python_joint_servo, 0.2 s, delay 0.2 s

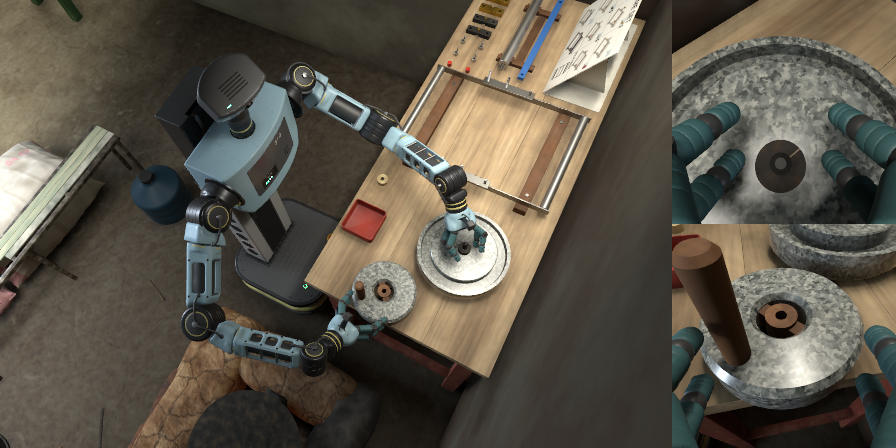R joints 35 63 -39 88 -54 66 -167, 514 -234 888, 19 85 -50, 98 -21 0, 104, tips 19 -60 131, 19 60 131, -19 60 131, -19 -59 131. L joints 56 11 -35 63 -132 66 -108, 696 54 891, 50 -46 -73, -68 -74 0, 56, tips 19 36 131, 19 -36 131, -19 -36 131, -19 35 131. Torso joints 632. Base. Camera 741 -517 2278, -28 32 -91, 88 47 -11
right.servo_j([0.609, 1.094, -0.675, 1.532, -0.947, 1.152, -2.922])
right.gripper.move(0.104)
right.move_thumb(0.019, -0.060, 0.131)
right.move_index(0.019, 0.060, 0.131)
right.move_middle(-0.019, 0.060, 0.131)
right.move_ring(-0.019, -0.059, 0.131)
left.servo_j([0.972, 0.184, -0.605, 1.094, -2.300, 1.153, -1.880])
left.gripper.move(0.056)
left.move_thumb(0.019, 0.036, 0.131)
left.move_index(0.019, -0.036, 0.131)
left.move_middle(-0.019, -0.036, 0.131)
left.move_ring(-0.019, 0.035, 0.131)
torso.move(0.632)
base.move(0.000, 0.000, 0.000)

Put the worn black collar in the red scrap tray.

right.servo_j([0.612, 1.091, -0.676, 1.531, -0.950, 1.151, -2.919])
right.move_index(0.019, 0.061, 0.131)
right.move_ring(-0.019, -0.060, 0.131)
left.servo_j([0.972, 0.185, -0.604, 1.091, -2.298, 1.152, -1.884])
left.gripper.move(0.053)
left.move_thumb(0.019, 0.030, 0.131)
left.move_index(0.019, -0.030, 0.131)
left.move_middle(-0.019, -0.030, 0.131)
left.move_ring(-0.019, 0.030, 0.131)
